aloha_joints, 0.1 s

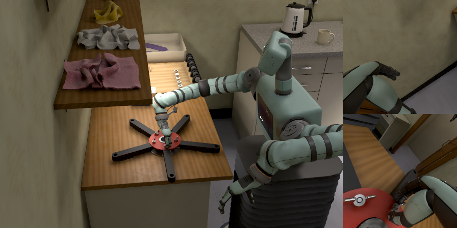R joints 51 51 -37 89 123 -93 -33, 500 -184 61, 0 -1 -100, -11 99 -1, 23, tips 11 22 104, 20 56 105, 6 58 106. L joints 63 142 -57 125 -81 51 -173, 360 470 311, 0 0 -100, -98 -18 0, 81, tips 13 10 103, 18 -89 104, 3 -90 105. Torso joints 212. Base. Camera 643 1219 1123, -10 -84 -54, -99 12 0
[1.106, 2.482, -0.995, 2.182, -1.419, 0.894, -3.016, 1.00, 0.013, 0.010, 0.103, 0.018, -0.089, 0.104, 0.003, -0.090, 0.105, 0.893, 0.882, -0.642, 1.551, 2.148, -1.629, -0.583, 0.28, 0.011, 0.022, 0.104, 0.020, 0.056, 0.105, 0.006, 0.058, 0.106, 0.212, 0.000, 0.000, 0.000]

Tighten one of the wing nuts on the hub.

[1.103, 2.478, -0.992, 2.180, -1.422, 0.894, -3.012, 1.00, 0.013, 0.010, 0.103, 0.018, -0.089, 0.104, 0.003, -0.089, 0.105, 0.812, 0.935, -0.616, 1.698, 1.918, -1.401, -0.313, 0.27, 0.013, 0.023, 0.104, 0.020, 0.056, 0.105, 0.005, 0.056, 0.105, 0.212, 0.000, 0.000, 0.000]
